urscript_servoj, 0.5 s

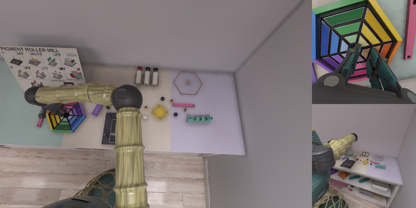R joints 91 -10 72 86 -88 -71 -62, 564 366 50, -1 0 -100, 37 93 0, 25. Torso joints 692. Base. Camera 364 -211 1000, 36 2 -93, 18 -98 5
servoj([1.5802, -0.1832, 1.2498, 1.4968, -1.5308, -1.2439, -1.0904])
rq_move(199)
set_torso([0.692])
set_base([0.000, 0.000, 0.0000])

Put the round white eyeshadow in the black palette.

servoj([1.6604, 0.0021, 1.2837, 1.6978, -1.5089, -1.2755, -1.0334])
rq_move(168)
set_base([0.000, 0.000, -0.0002])
